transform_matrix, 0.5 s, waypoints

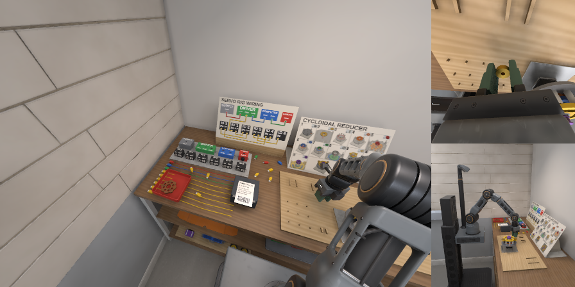R 485 -159 76, 0 0 -100, 33 -94 0, 24. Base. Head 18 42. Camera 20 192 697, 71 23 -67, 31 -95 0
matrix: 0.943 0.333 -0.001 0.485 0.333 -0.943 -0.002 -0.159 -0.002 0.002 -1.000 0.076; gripper: 0.024
base: 0.000 0.000 0.000
head: 0.313 0.733

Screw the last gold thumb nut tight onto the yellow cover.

matrix: 0.888 0.460 -0.004 0.428 0.460 -0.888 0.002 -0.217 -0.002 -0.004 -1.000 0.163; gripper: 0.020
